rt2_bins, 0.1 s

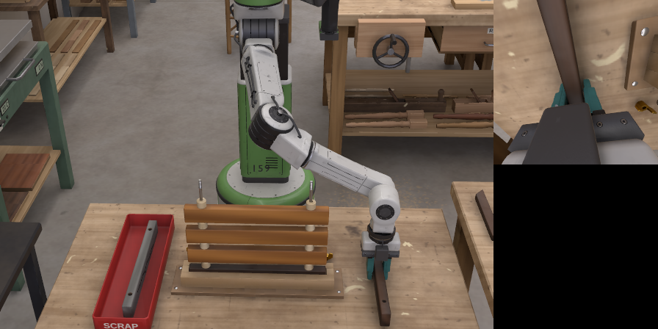R 801 328 756, 1 0 -100, 0 -100 0, 31. Base. Camera 2206 86 1967, -85 -6 -53, -6 100 -2

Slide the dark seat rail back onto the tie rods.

0 128 128 128 128 128 128 255 128 128 128
